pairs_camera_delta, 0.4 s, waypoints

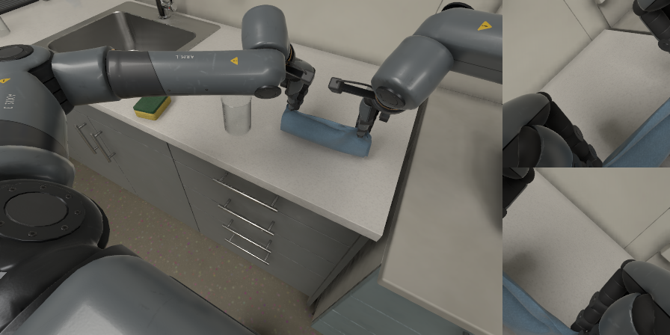R 242 -87 567, 1 60 80, 42 -73 54, 0, tips 16 37 125, 24 50 125, 6 49 125, -14 43 56. L 104 -151 619, 1 60 80, -64 62 -46, 0, tips 14 -41 124, 23 -46 123, 6 -50 125, -14 -43 56. Camera 490, 0 -62 -79

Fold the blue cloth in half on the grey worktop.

R: position x=+5 y=-8 z=+3 rotation rx=-2.4 ry=-1.1 rz=+0.8 thumb thumb_x=+4 thumb_y=+32 thumb_z=-15 index index_x=-1 index_y=-16 index_z=-7 middle middle_x=+0 middle_y=-13 middle_z=-8 ring ring_x=+0 ring_y=+0 ring_z=+0 | L: position x=+5 y=-8 z=+1 rotation rx=-2.2 ry=-1.3 rz=+1.0 thumb thumb_x=+7 thumb_y=-31 thumb_z=-14 index index_x=-1 index_y=+12 index_z=-6 middle middle_x=+0 middle_y=+14 middle_z=-8 ring ring_x=+0 ring_y=+1 ring_z=+1
